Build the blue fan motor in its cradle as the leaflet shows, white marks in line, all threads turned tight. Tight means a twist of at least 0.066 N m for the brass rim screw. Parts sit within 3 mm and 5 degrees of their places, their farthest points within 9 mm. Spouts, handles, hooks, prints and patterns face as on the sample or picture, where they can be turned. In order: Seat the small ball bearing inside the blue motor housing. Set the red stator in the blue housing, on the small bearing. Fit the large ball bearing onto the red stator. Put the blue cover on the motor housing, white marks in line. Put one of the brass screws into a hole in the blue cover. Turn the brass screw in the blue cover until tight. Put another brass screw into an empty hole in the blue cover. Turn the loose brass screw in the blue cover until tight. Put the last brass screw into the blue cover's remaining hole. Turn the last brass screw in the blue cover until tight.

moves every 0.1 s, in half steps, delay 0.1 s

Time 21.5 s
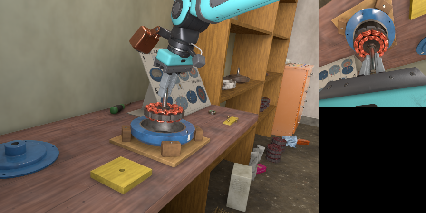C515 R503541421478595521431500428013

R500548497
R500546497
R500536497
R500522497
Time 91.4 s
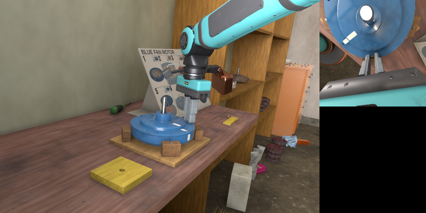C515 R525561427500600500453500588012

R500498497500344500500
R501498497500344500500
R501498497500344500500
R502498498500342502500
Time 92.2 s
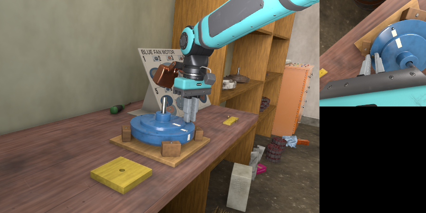C515 R525561427500600500424500435012

R500496497500344500500
R501498497500344500500
R501498498500342500500
R502498498500342500500
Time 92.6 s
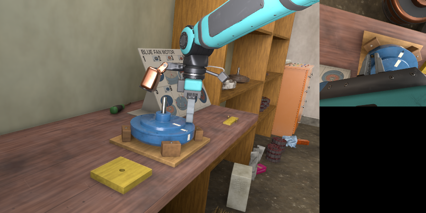C515 R525560427500600500497500400012

R500498498500342500500
R501498498498344499500
R499498497498346499500
R500498497499356499500
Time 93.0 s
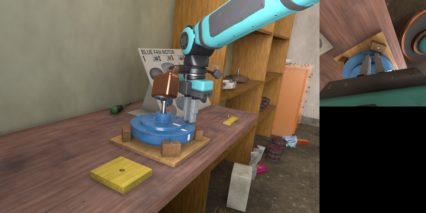C515 R525560427500600501572500431012

R501498497500372500500
R501498497500410500500
R502496498500448500500
R500496498
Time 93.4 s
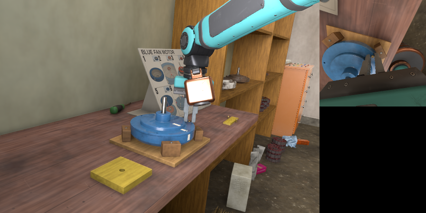C515 R525561427500600500599500489012

hold
R500498498
hold
R500498498500506500487
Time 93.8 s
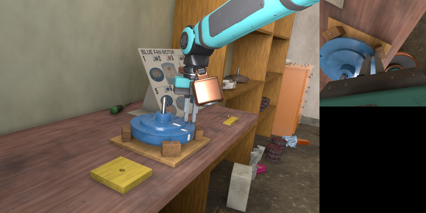C515 R525560427500600500600500504012

R500498498500532500500
R500498498500566500500
R500498498500602500500
R500498498500626500500
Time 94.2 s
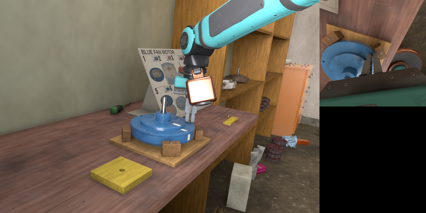C515 R525560427500600500599500486005

R500498498500638500500
R499498498500644500500
R499498498501644502500
R500498497501646501500
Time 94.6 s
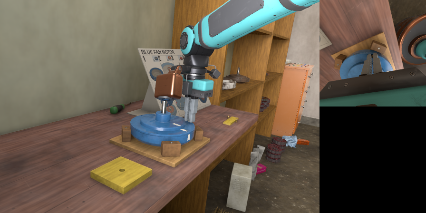C515 R525560427500600500572499430005

R501498498502646501500
R501498498502646501500
R500498498502646500500
R500496498502646500500
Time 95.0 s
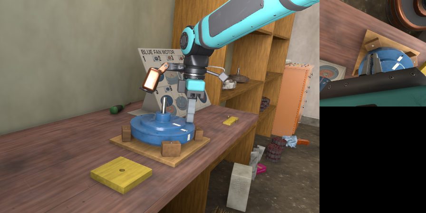C515 R525560427500600500502500400005

R502496498500646500500
R501496497500642500500
R501496497500618500500
R500496497501590499500
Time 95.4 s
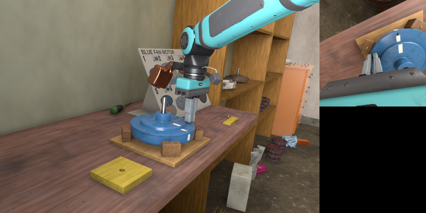C515 R525561427500600500425499434006

R500496497501566498500
R501498498500480500500
hold
hold
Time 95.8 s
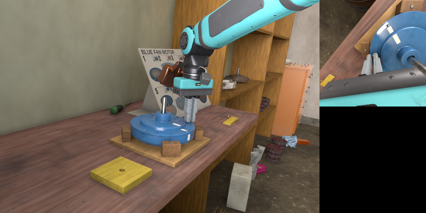C515 R525561427500600500412500453006

hold
hold
R500498497500512500500
R500498497500526500500
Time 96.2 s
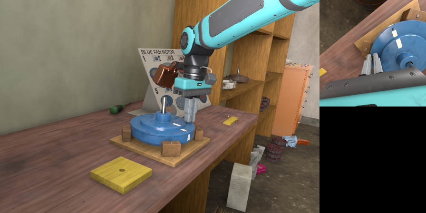C515 R525561427500600500418500442006

R500498497500530500500
R499498497500524500500
hold
hold
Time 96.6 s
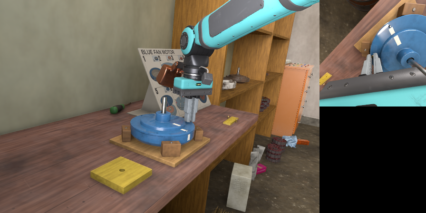C515 R525561427500600500412500453006

hold
hold
R501496498500502500510
R501496498500502500507
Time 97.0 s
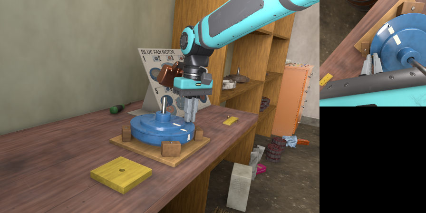C515 R525561427500600500411500455007

hold
hold
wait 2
R500484496
R503472499504500502508
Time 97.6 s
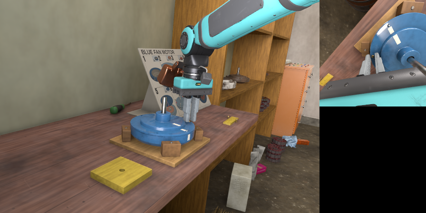C515 R525560427500600499411500455013

R513464511515498501500
R528464530530496499500
R553474554539494498500
R577482577543494495500
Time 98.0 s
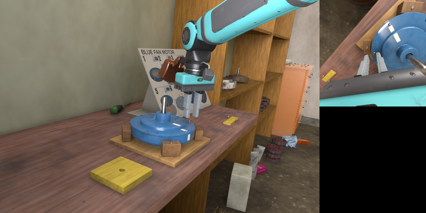C515 R526556429500600505411502455021

R598494592540494497500
R610502602536496498500
R614506605532496498500
R617510607528498496500
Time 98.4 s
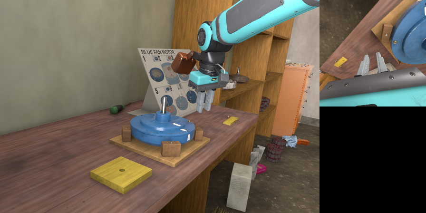C515 R539555442500597526412513454021

R617514603521498497500
R617516603512498496500
R618518601507496497500
R617522599
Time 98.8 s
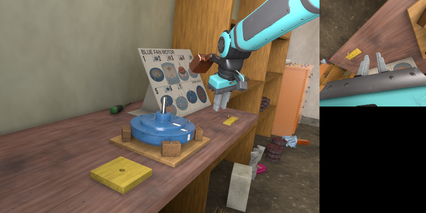C515 R556557458501593537413519454021

R611524594501496498500
R601524583501496498500
R577524565502496497500
R553520543502496497500
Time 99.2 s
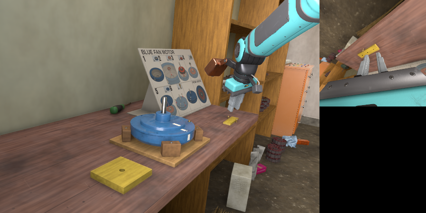C515 R573561473501593538414520453021

R529514522
hold
hold
R503498500
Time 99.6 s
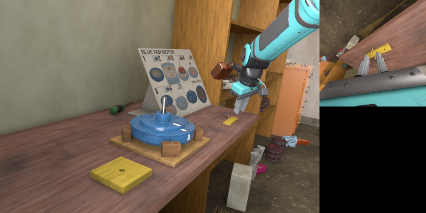C515 R580564478501592538415521451021

hold
hold
R502502501490500500500
R502508504483500500500
R501516508470500501500
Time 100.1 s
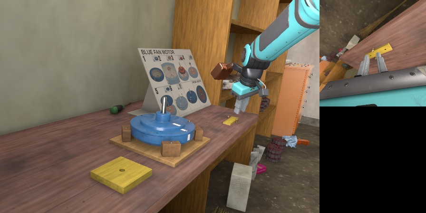C515 R580564479501593538415521451021

R502522511462500502500
R501524513454500502500
R501526513453500501500
R500526510460500502500
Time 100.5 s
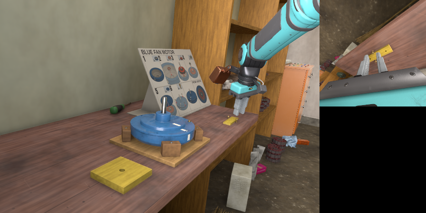C515 R580567481501598521415511448021

R500526507468500501500
R501526503480500501500
R500524500
R500516500
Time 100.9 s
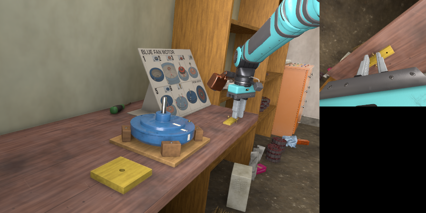C515 R580572482500600502415501447021

hold
hold
R501498498
hold
hold
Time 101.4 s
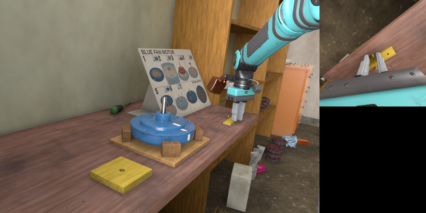C515 R580574483500600500415500447021

R501498498500500500478
hold
hold
hold
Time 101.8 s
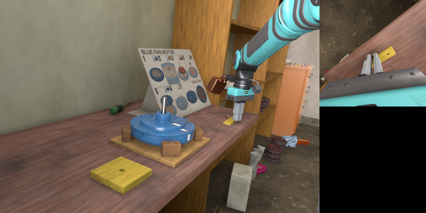C515 R580574483500600500415500447007

R499490497
R499480497502498501500
R496472495502488501500
R491468492502474501500
R478468486500460500500
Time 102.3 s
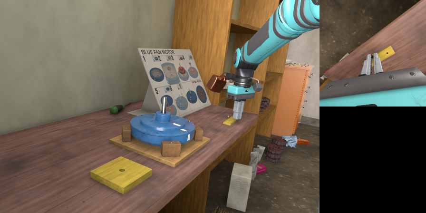C515 R580572482499600500417500444007

R463470479500452500500
R445470469500450500500
R427468458500448500500
R408464448500448500500
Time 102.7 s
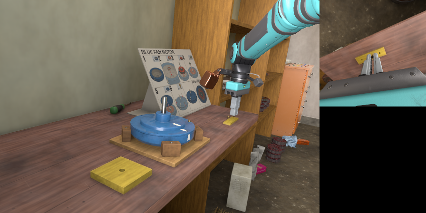C515 R576568480500600500430500428007

R390462438500448500500
R376464432500450500500
R370464428498454501500
R366464429498456501500
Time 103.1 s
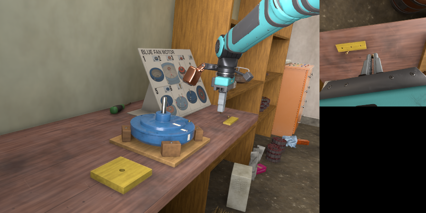C515 R557562471500600500456500410007

R367466426499460503500
R368468427501460502500
R371470428501460502500
R371472429501460502500
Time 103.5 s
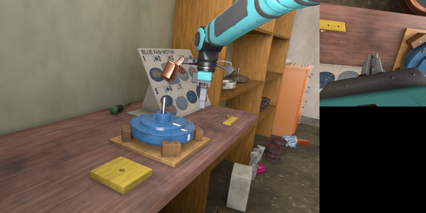C515 R537558460500600500477500403007

R368472428498460502500
R365472426498458502500
R364474425498454500500
R367478428500452500500
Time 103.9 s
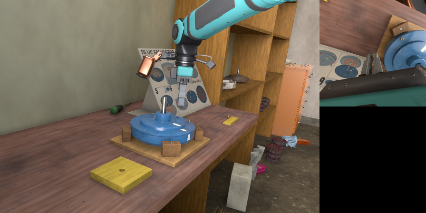C515 R517554449500600500499500400007

R375482432500450502500
R389488438500450502500
R403494447500448502500
R421502458500448502500
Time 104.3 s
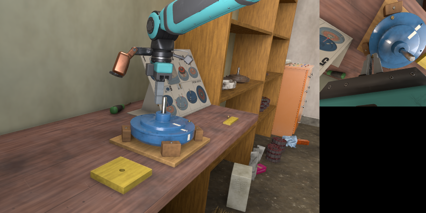C515 R498551439500600500525500403007

R437508467500446500500
R458514476500450500500
R473516483500458500500
R487514491499470502500
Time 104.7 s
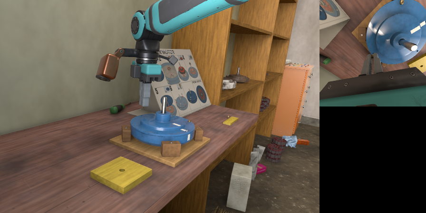C515 R489553435500600500548500412007

R494508494499482502500
hold
R500498497500496500500
hold
